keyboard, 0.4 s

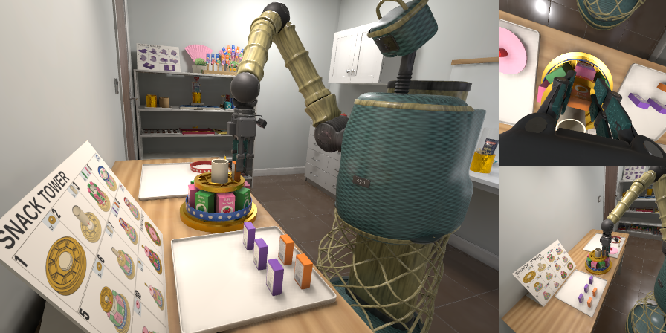R -13 235 820, 0 100 0, 33 0 -95, 35. Camera 400, 1 29 96, 100 -5 0

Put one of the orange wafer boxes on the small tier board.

> f1 s1 z5
